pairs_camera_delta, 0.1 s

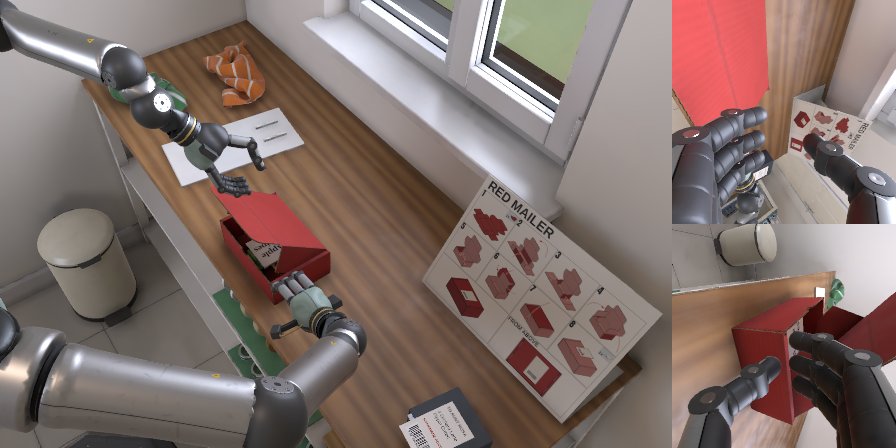R -102 141 1290, -51 -29 81, -24 -85 -46, 6, tips 0 -12 144, 23 14 146, 0 12 147, -23 13 146. L -173 -99 1234, 66 47 59, 67 -72 -17, 33, tips 0 26 145, 23 -24 146, 0 -25 146, -23 -25 147. Base. Camera 1176, 0 -65 -76

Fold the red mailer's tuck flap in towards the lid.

R: position x=-1 y=+0 z=-1 rotation rx=+0.0 ry=+0.1 rz=+0.3 grip=+6 thumb thumb_x=+0 thumb_y=-4 thumb_z=+2 index index_x=+0 index_y=+1 index_z=+1 middle middle_x=+0 middle_y=+2 middle_z=+1 ring ring_x=+0 ring_y=+0 ring_z=+1 | L: position x=-38 y=+20 z=-17 rotation rx=+1.1 ry=+11.1 rz=-3.8 grip=+1 thumb thumb_x=+0 thumb_y=+1 thumb_z=+0 index index_x=+0 index_y=+0 index_z=+0 middle middle_x=+0 middle_y=+0 middle_z=+0 ring ring_x=+0 ring_y=+0 ring_z=+0 | base forward=+0 left=+0 turn_left=+0.0
